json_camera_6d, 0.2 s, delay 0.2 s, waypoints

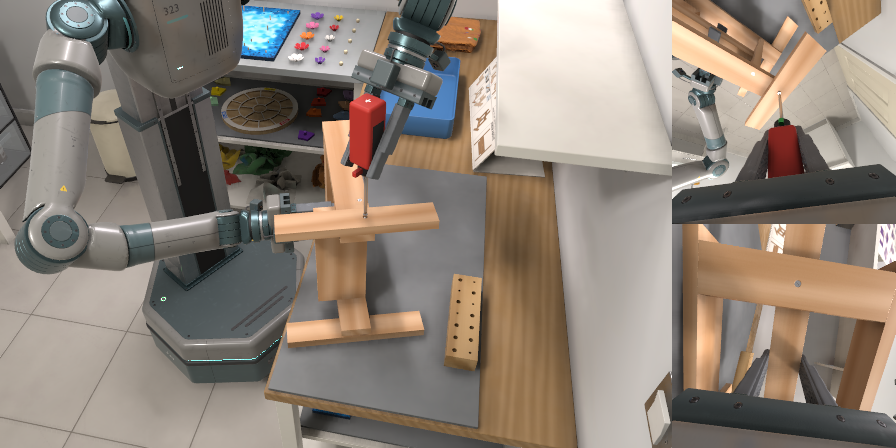R 24 -12 1228, 99 -9 7, -2 -75 -67, 50. L 41 -93 908, -36 90 24, 74 43 -51, 42. Base. Camera 1818, -1 -71 -71
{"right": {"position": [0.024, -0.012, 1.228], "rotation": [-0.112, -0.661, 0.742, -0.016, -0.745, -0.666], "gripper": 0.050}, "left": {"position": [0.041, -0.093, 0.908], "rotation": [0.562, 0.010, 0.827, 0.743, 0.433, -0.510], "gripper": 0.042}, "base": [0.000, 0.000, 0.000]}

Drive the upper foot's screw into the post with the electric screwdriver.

{"right": {"position": [0.024, -0.012, 1.228], "rotation": [-0.112, -0.661, 0.742, -0.009, -0.746, -0.666], "gripper": 0.040}, "left": {"position": [0.039, -0.078, 0.920], "rotation": [0.563, 0.000, 0.827, 0.739, 0.448, -0.503], "gripper": 0.032}, "base": [0.000, 0.000, 0.001]}
